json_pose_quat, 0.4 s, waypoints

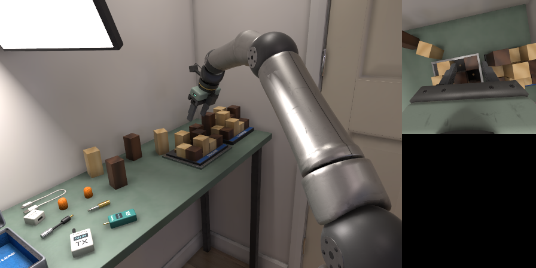R 665 -426 121, 45 -4 -89, -9 -100 0, 60. Base. Camera 19 384 462, 57 -73 -37, -80 -60 -5
{"arm": {"position": [0.665, -0.426, 0.121], "rotation": [0.010, 0.972, -0.046, 0.230], "gripper": 0.060}, "base": [0.000, 0.000, 0.000]}

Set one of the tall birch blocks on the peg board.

{"arm": {"position": [0.728, -0.301, 0.119], "rotation": [0.055, 0.945, -0.224, 0.232]}}
